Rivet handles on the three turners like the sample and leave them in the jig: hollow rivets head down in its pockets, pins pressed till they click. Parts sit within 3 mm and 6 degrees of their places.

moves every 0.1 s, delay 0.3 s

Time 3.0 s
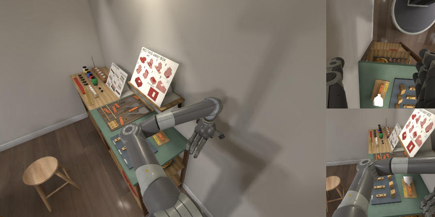C539 R557677387500600500422500437152t500408676i530590678m500590678r470590678e465634364 E461540

hold
E510504
E534514
E567528
E599541
E621550
E629553
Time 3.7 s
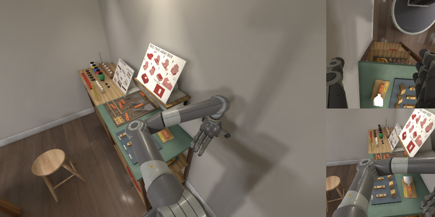C543 R584676375500600500413500451152t500408676i530590678m500590678r470590678e489633368 E471544

E619550
E595539
E559525
hold
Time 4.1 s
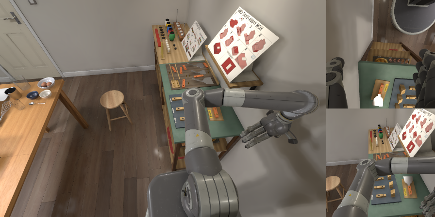C555 R640673323500600500400500497152t500408676i530590678m500590678r470590678e553630360 E498555

hold
hold
hold
hold
